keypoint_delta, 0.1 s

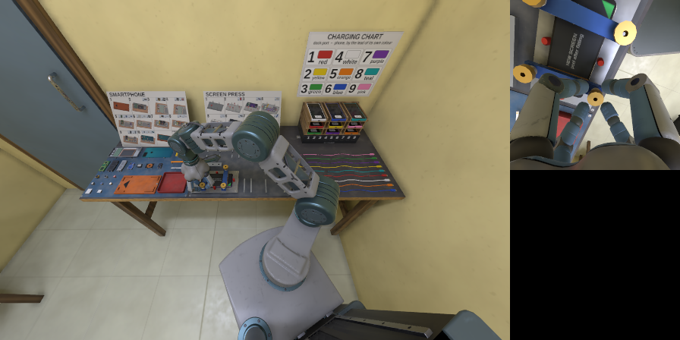R -241 649 427, 0 100 0, -40 0 -92, 33, tips 0 -26 157, 27 0 158, 0 26 157, -26 0 157. Base. Head -27 52. Camera 718, 0 79 62, 100 0 0

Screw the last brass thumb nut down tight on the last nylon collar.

R500500500474500508525500491t500500500i500500500m500500500r500500500 B500500500
